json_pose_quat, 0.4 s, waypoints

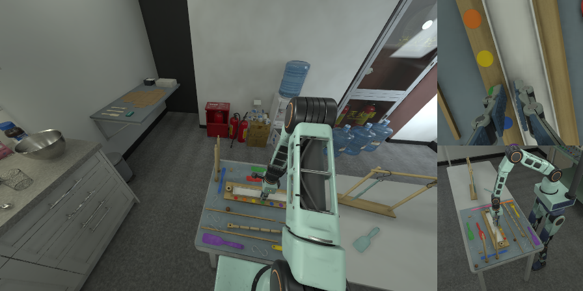R 468 -32 804, 2 0 -100, 100 1 2, 15. Base. Camera 2 150 1598, 73 13 -67, 17 -98 0
{"arm": {"position": [0.468, -0.032, 0.804], "rotation": [0.005, 0.705, 0.710, 0.007], "gripper": 0.015}, "base": [0.000, 0.000, 0.000]}

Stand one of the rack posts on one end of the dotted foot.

{"arm": {"position": [0.469, -0.029, 0.832], "gripper": 0.034}}
